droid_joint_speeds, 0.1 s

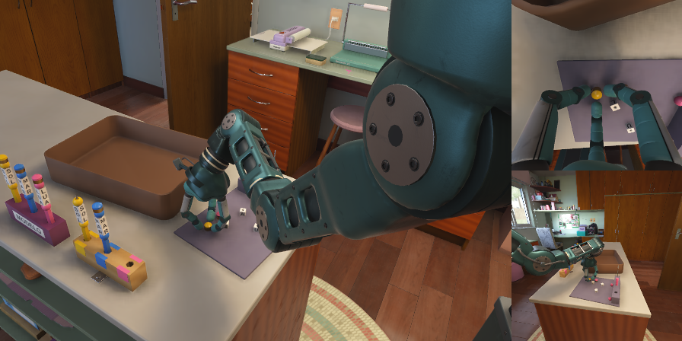R joints 56 34 67 41 -101 94, 406 -355 28, 0 0 -100, -79 -62 0, 25, tips 0 -20 153, 18 11 153, -18 10 153. Torso joints 672. Base. Camera 158 244 614, 20 -80 -56, -96 -28 6

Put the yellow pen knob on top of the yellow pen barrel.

[-0.01, -0.03, -0.01, -0.01, 0.04, -0.02, 0.83, 0.000, 0.000, 0.000, 0.000, 0.000, 0.000, 0.000, 0.000, 0.000, 0.000, 0.000, 0.000, 0.00]
